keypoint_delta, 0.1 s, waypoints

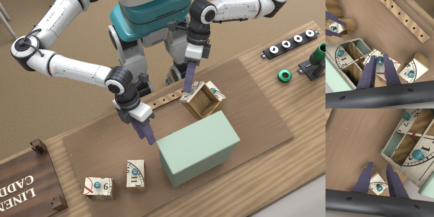R -61 974 342, 25 92 -31, 72 -39 -58, 35. L 75 921 504, -13 88 -46, 20 47 86, 20. Base. Camera 1147, -1 91 42, 100 1 0

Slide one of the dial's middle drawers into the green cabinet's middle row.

R482497483511501517502502507 L474516505503485469507501505 B500500500
